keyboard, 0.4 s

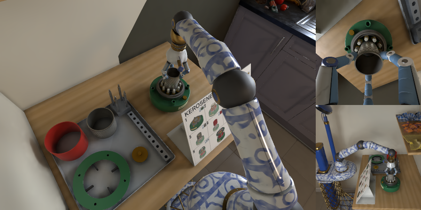R 105 600 565, 0 100 -1, -91 0 41, 61, tips 0 -37 147, 34 20 146, -34 20 146. Base. Camera 1636, 4 84 54, 100 -5 0

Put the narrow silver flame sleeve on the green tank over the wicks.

> a1 f10 x15
